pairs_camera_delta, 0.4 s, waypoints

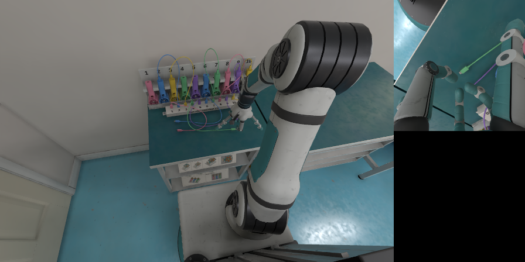R 212 -34 857, 0 57 82, 1 -82 57, 21, tips 0 -19 133, 111 -36 131, 11 15 133, -11 15 132, -112 -36 130. Base. Head -10 56. Camera 756, 0 -56 -83

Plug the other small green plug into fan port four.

position x=-14 y=+21 z=+56 rotation rx=+0.2 ry=-2.3 rz=-3.6 thumb thumb_x=+0 thumb_y=+0 thumb_z=+0 index index_x=+3 index_y=-1 index_z=-3 middle middle_x=+0 middle_y=+0 middle_z=+0 ring ring_x=+0 ring_y=+0 ring_z=+0 little little_x=-1 little_y=+0 little_z=-1 | base forward=+0 left=+0 turn_left=+0.0
